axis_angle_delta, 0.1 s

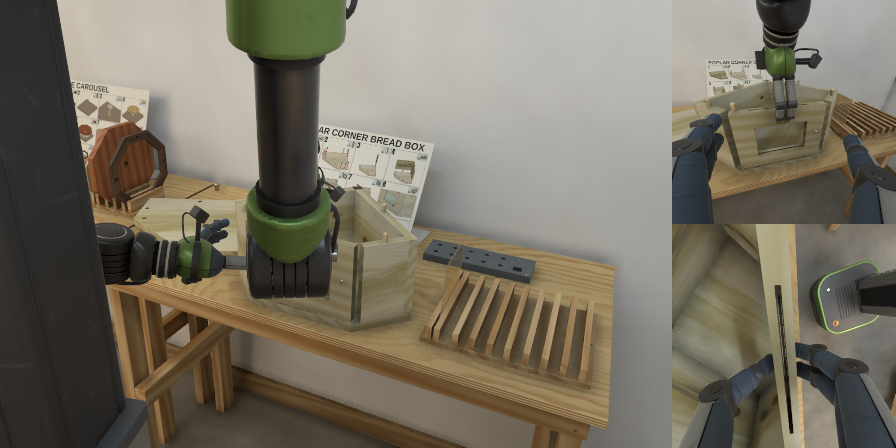R 548 -124 157, -5 1 -100, -97 25 5, 14, tips 0 -15 145, 12 16 146, -12 16 146. L 415 -58 207, 86 -47 -17, -49 -87 -9, 126, tips 0 75 145, 12 -74 147, -12 -74 147. Base. Camera -421 -355 654, 90 15 -42, 18 -98 2

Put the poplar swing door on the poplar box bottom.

right position: 0.0 0.0 -0.1; rotation: 0.44 0.64 0.63 0.1; gripper: 0.0; thumb: 0.0 0.0 0.0; middle: 0.0 0.0 0.0
left position: 0.0 0.0 0.0; rotation: 0.93 0.37 0.03 0.1
base: 0.0 0.0 0.0
